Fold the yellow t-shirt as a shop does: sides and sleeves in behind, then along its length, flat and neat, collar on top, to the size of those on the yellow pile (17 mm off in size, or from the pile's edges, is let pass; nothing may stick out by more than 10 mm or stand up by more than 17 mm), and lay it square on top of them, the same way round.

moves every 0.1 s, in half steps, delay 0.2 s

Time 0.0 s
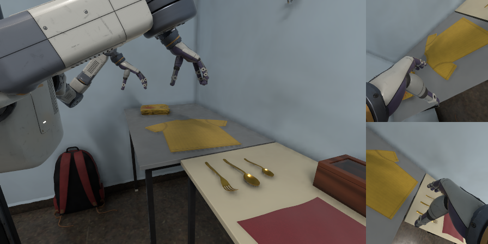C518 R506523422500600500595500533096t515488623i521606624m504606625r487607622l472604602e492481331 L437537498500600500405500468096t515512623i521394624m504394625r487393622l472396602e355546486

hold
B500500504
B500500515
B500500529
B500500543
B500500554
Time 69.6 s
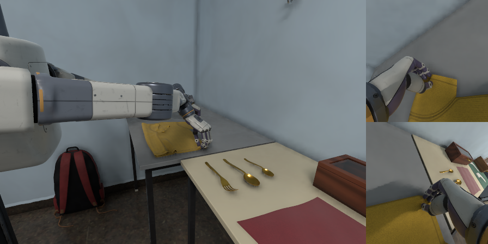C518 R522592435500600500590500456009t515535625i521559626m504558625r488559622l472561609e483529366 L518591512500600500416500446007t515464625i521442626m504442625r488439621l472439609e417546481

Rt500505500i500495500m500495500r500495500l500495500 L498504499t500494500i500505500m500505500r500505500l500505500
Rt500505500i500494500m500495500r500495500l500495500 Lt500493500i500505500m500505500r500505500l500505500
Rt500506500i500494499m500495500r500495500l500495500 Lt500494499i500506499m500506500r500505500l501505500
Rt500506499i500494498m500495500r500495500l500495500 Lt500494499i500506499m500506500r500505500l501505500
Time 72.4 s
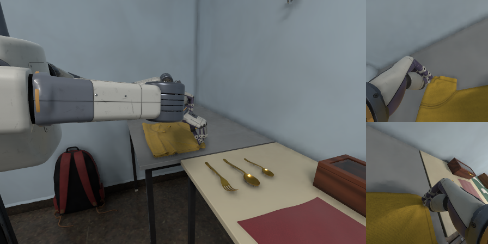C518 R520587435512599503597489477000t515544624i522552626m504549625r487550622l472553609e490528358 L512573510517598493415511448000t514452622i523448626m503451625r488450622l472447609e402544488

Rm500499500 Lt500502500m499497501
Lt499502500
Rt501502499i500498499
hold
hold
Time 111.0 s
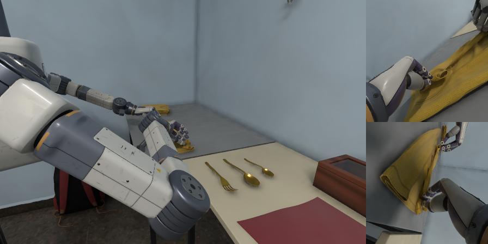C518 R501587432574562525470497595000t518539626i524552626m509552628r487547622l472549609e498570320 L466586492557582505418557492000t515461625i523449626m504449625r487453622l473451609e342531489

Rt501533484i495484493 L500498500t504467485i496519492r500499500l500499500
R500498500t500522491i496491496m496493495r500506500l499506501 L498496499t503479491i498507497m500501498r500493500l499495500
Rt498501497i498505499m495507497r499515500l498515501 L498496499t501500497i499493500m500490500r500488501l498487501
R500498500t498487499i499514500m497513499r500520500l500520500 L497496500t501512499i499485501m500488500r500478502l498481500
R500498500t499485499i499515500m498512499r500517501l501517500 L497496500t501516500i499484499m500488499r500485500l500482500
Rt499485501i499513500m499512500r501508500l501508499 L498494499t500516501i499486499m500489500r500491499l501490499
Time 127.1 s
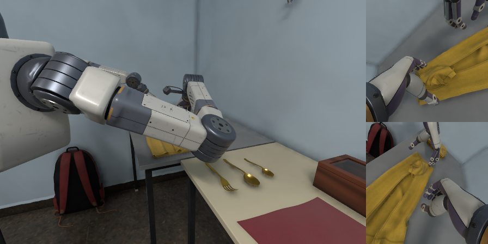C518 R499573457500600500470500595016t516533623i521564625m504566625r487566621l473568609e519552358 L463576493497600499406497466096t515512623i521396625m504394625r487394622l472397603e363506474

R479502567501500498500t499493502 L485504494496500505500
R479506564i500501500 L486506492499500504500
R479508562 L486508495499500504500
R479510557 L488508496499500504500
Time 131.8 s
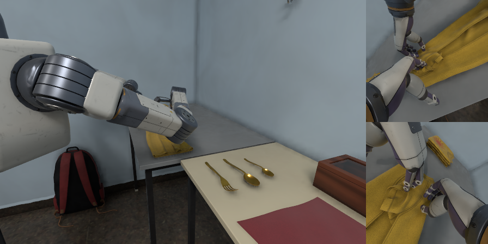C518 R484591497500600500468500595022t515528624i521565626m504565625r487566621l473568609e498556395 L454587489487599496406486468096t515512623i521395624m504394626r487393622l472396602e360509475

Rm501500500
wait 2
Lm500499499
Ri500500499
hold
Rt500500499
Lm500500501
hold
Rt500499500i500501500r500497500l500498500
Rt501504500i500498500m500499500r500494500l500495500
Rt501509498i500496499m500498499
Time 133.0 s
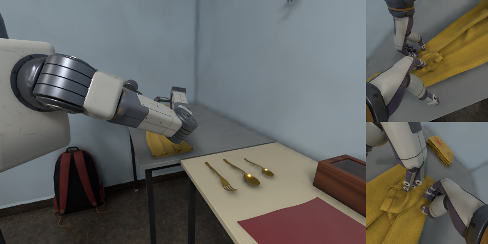C518 R484591497500600500468500595022t515528624i521565625m504565625r487566621l473567609e498556395 L454587489487599496406486468096t515512623i521395624m504393626r487393622l472396602e360509475

Rt501514497i500493498m500496499
Rt501510497r500498500l500498500 Lm500500499
R500502500t500505499i500497500
Rt500499501i500500501r500498500l500498500
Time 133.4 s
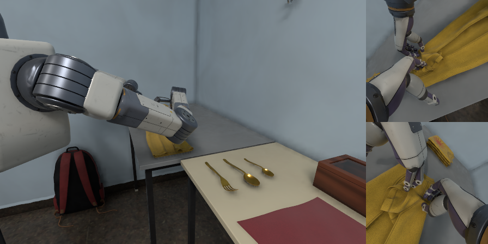C518 R484591497500600500468500595010t516537622i521561624m504563624r487560621l473563609e498556395 L454587489487599496406486468096t515512623i521395624m504393626r487393622l472396602e360509475

Rt500496502i500501501
Rt500496502r500498500l500498500
Rr500498500l500498500 Lm500500501
Rt500497501i500501501m500499501
Rl500498500
Rr500499500
Rr500499500
Rm500499500l500499500
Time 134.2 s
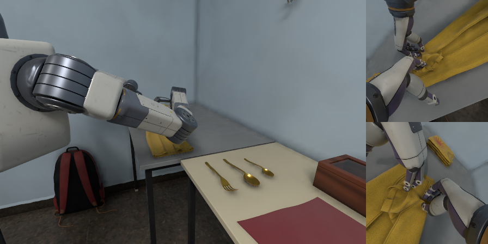C518 R484591497500600500468500595011t516534624i521560625m504561625r487556622l472558609e498556395 L454587489487599496406486468096t515512623i521395624m504394626r487393622l472396602e360509475

Rr500499500
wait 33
L497502500
L491502498
L488502496
L486500495
L486500495
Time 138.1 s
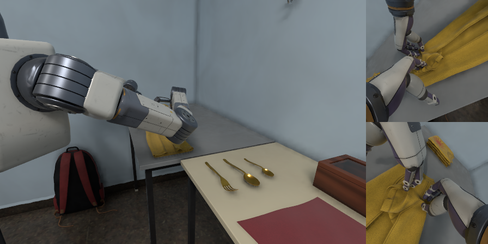C518 R484591497500600500468500595011t516534624i521560625m504560625r487555622l472557609e498556395 L452588489487599496406486468096t515512623i521394624m504393626r487393622l472396602e358509475

L484500495
L484502495
L486502495
L488502496
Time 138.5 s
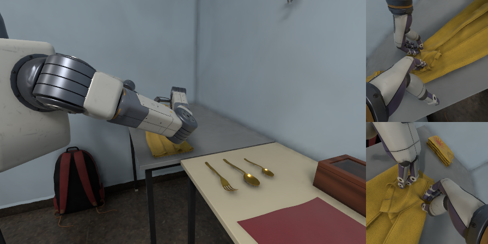C518 R484591497500600500468500595011t516534624i521560625m504560625r487555622l472557609e498556395 L450588488487599496406486468096t515512623i521394624m504393626r487393622l472396602e356508476

L490502497
hold
L497500500
hold
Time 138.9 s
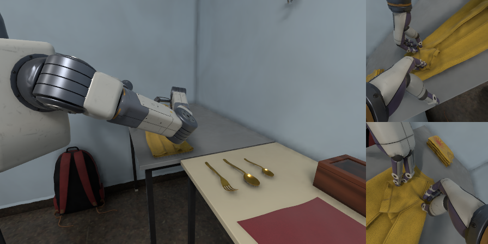C518 R484591497500600500468500595011t516534624i521560625m504560625r487555622l472557609e498556395 L447588487487599496406486468096t515512623i521394624m504393626r487393622l472396602e353507476

hold
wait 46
L497502498
L492502497
L490502497
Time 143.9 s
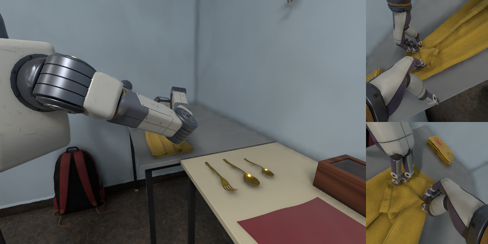C518 R484591497500600500468500595011t516534624i521560625m504560625r487555622l472557609e498556395 L446588486487599496406486468096t515512623i521394624m504393626r487393622l472396602e353507476

L487502498
L485502496
L484502495
L486502495m500501499
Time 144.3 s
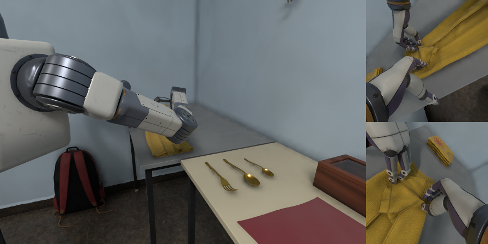C518 R484591497500600500468500595011t516534624i521560625m504560625r487555622l472557609e498556395 L444588486487599496406486468096t515512623i521394624m504393626r487393622l472396602e351507476

L486500495
L488500496
L490502497m500501500
hold
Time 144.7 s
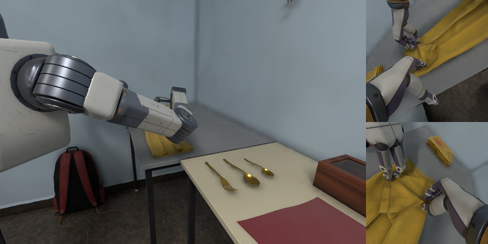C518 R484591497500600500468500595011t516534624i521560625m504560625r487555622l472557609e498556395 L441588484487599496406486468096t515512623i521394624m504393625r487393622l472396602e347506477

hold
Lm499501501
hold
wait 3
Lm500501500
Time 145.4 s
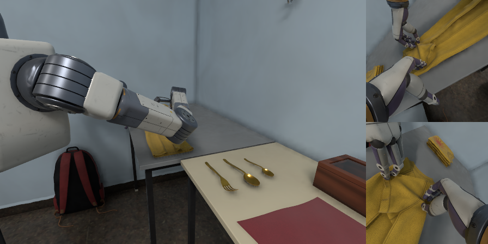C518 R484591497500600500468500595011t516534624i521560625m504560625r487555622l472557609e498556395 L440588484487599496406486468096t515512623i521394624m504394625r487393622l472396602e347506477

hold
hold
hold
hold
Lm501500500
hold
hold
hold
hold
hold
hold
hold
Lm499500501
hold
hold
Lm500501500
hold
hold
hold
hold
hold
Lm500501499
hold
hold
hold
hold
Lm500500501
hold
hold
hold
hold
hold
hold
hold
hold
Lm501500500
hold
hold
hold
Lm500499499
hold
Lm499500500
hold
hold
hold
hold
hold
hold
hold
hold
hold
hold
Lm500501500
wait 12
Lm500500501
hold
hold
hold
hold
Lm500500499
hold
hold
hold
hold
hold
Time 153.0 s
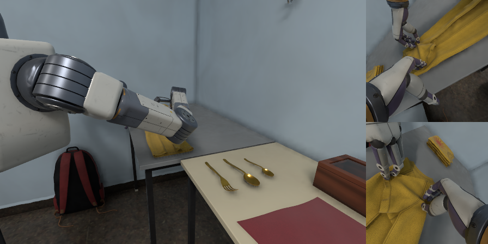C518 R484591497500600500468500595011t516534624i521560625m504560625r487555622l472557609e498556395 L440588484487599496406486468096t515512623i521394624m504393625r487393622l472396602e347506477

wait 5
L497500500m500501501
L494500498e498490499
L492502497
L492502497
L493502500
L493500500
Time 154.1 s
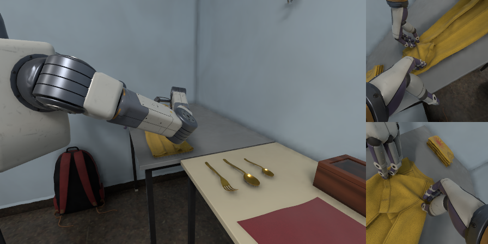C518 R484591497500600500468500595011t516534624i521560625m504560625r487555622l472557609e498556395 L439588484487599496406486468096t515512623i521394624m504394626r487393622l472396602e346505477

R500496500 L496494499m500500499
R500488500 L500488500
R499482504 L502482504
R498478509 L501480508
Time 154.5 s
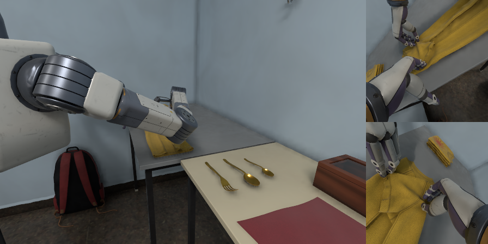C518 R484590497500600500468500595012t516534624i521560625m504560625r487555622l472557609e498556395 L438587484487599496406486468096t515512623i521394624m504394625r487393622l472396602e345504477

R496476512t499495501i500505500m500505500r500510500l500508500 L501480516
R496476515 L500480520
R496480519l500508500 L501480526
R495480524t500498500l500505500 L501482531
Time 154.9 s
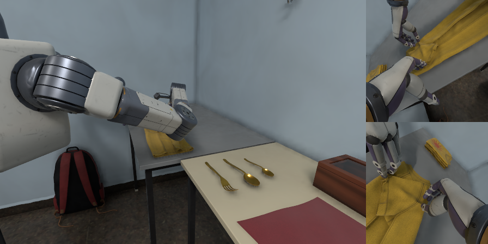C518 R483586499500600500468500595016t515531624i521562625m504562625r487560622l472561609e498554397 L438583486487599496406486468096t515512623i521394624m504394625r487393622l472396602e344503476

R494480528r500501500 L501486536
R493482532 L501488541
R493486532 L503488542
R493488532 L503490542e507504500
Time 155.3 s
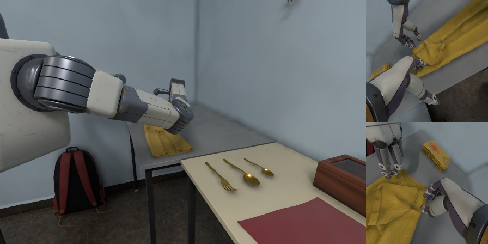C518 R482582504500600500468500595022t515529625i521565625m504565625r487565622l472568609e495550402 L438580493487599496406486468096t515512623i521394624m504394625r487393622l472396602e344504476

R493490530 L503492540e510502500
R495490526 L502496534
R496496515 L501498518
R498498506 L501500506
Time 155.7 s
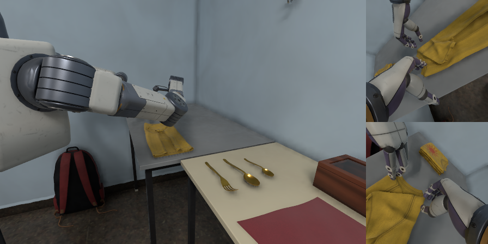C518 R481579512500600500468500595022t515529624i521565625m504565625r487565622l472568609e489544409 L439578503487599496406486468096t515512623i521394624m504394625r487393622l472396602e345505477

R500500500 L500500500
hold
hold
hold
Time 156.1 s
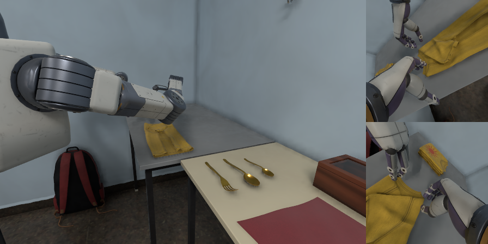C518 R480579512500600500468500595022t515529624i521565625m504565625r487565622l472568609e489544410 L439578503487599496406486468096t515512623i521394624m504394625r487393622l472396602e346506477

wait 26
R500506500 L497504500
R501512498 L496510499
R501518498 L493516500
R501520498 L493516500
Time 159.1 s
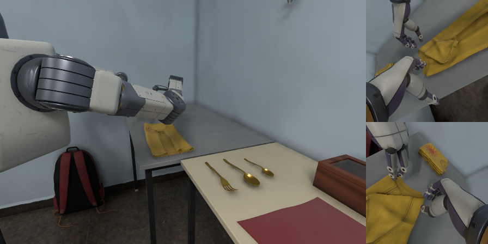C518 R480580512500600500468500595022t515529624i521565625m504565625r487565622l472568609e489544410 L438578503487599496406486468096t515512623i521394624m504394625r487393622l472396602e345506477

R501522498 L493518500
R501522498 L494520498
R501524498 L494522498
R501524498 L494522498
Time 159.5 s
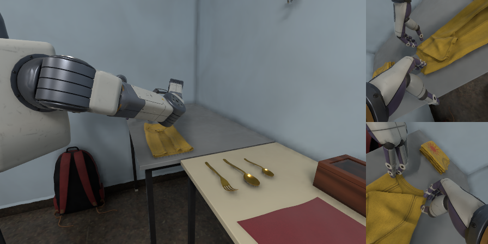C518 R481584512500600500468500595022t515529624i521565625m504565625r487565622l472568609e489546409 L437582503487599496406486468096t515512623i521394624m504394625r487393622l472396602e344507477

R500522500 L496522499
R498520499 L497520500
R500518497 L499518502
R501516498 L500514500
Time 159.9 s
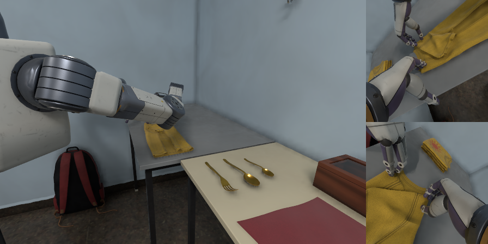C518 R481589512500600500468500595022t515529624i521565625m504565625r487565622l472568609e488548409 L436587503487599496406486468096t515512623i521394624m504394625r487393622l472396602e344510477

L500508500
hold
L496500499
L494500498
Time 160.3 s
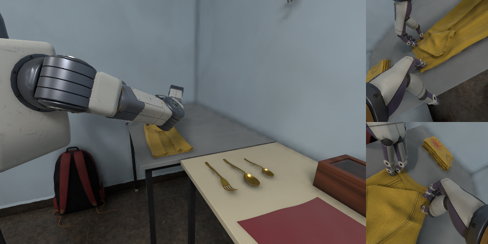C518 R481591512500600500468500595022t515529624i521565625m504565625r487565622l472568609e488550408 L436589503487599496406486468096t515512623i521394624m504394625r487393622l472396602e344511477

Rm500501500 L491500498
L491502498m500500501
L491502498
L494500498m500500501e496490499
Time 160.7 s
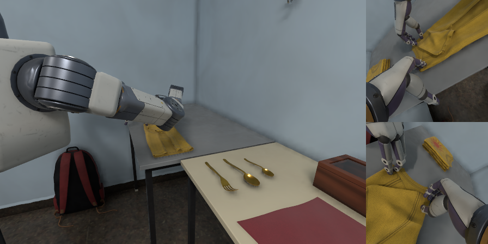C518 R481591511500600500468500595022t515529624i521565625m504565625r487565622l472568609e488550408 L434589502487599496406486468096t515512623i521394624m504393625r487393622l472396602e342511477

L496500499
Rm499501501
Rt500499500 Lm500501500
hold
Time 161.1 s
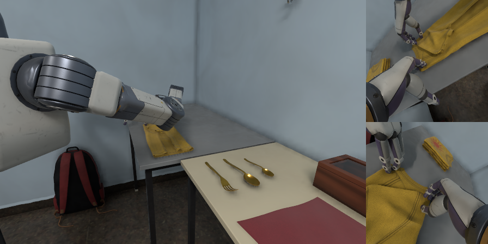C518 R481591511500600500468500595022t515529624i521565625m504565625r487565622l472568609e488549408 L433589502487599496406486468096t515512623i521394624m504393626r487393622l472396602e342510477

hold
hold
Rm501501500 Lm500502500
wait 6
Rm500500501
hold
hold
hold
Rm499501500
hold
Lm499500500
Rm500501500
hold
hold
hold
Lm501500500
hold
hold
Rt501500500
Rm501501500
hold
hold
hold
Rt500499500
Rm499500500
Lm499501500
hold
hold
hold
Rt499500500
hold
Rm500501501
hold
Rt500500501 Lm501500500
hold
hold
hold
Rt500499500
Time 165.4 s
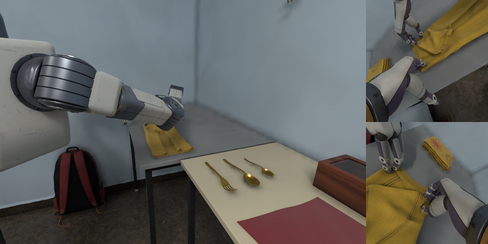C518 R481591511500600500468500595022t515529625i521565625m504565625r487565622l472568609e488549408 L433589502487599496406486468096t515512623i521394624m504394625r487393622l472396602e342510477

Rm501500500
hold
Rt500499499
Lm499500500
hold
Rm499501500
R500496500 L500496500
R500486500 L500486500
R500478500 L500478500
